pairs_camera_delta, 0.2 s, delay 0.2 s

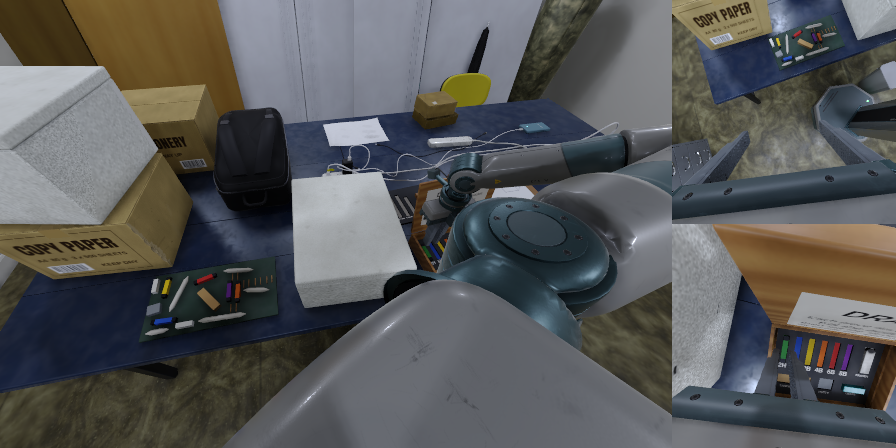R 290 48 751, 0 62 79, 96 -22 17, 17. L -521 316 178, 1 36 93, 100 1 -1, 128. Base. Head -45 52. Camera 1449, 0 -62 -78

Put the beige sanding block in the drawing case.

R: position x=-45 y=-91 z=-82 rotation rx=+0.0 ry=-3.3 rz=-4.2 grip=+14 | L: position x=+0 y=+0 z=+0 rotation rx=+0.1 ry=+0.0 rz=+0.0 | head pan=+0.1 tilt=-0.1
